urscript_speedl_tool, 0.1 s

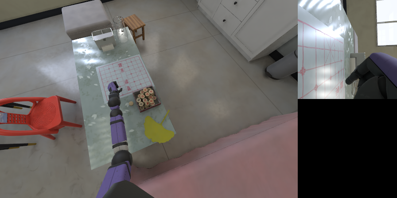R -259 734 397, 31 70 65, -81 -17 56, 28, tips 15 15 122, 15 80 123, 6 36 87, -8 31 78, -18 33 70. Base. Camera 815, 0 93 36, 100 0 0

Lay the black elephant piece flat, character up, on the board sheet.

speedl(in_tool([0.010, -0.041, -0.002, 0.19, 0.32, 0.60]), a=5)
rq_move(178)
set_thumb([0.000, 0.000, 0.000])
set_index([0.000, 0.000, 0.000])
set_middle([0.000, 0.000, 0.000])
set_ring([0.000, 0.000, 0.000])
set_little([0.000, 0.000, 0.000])
set_base([0.000, 0.000, 0.00])
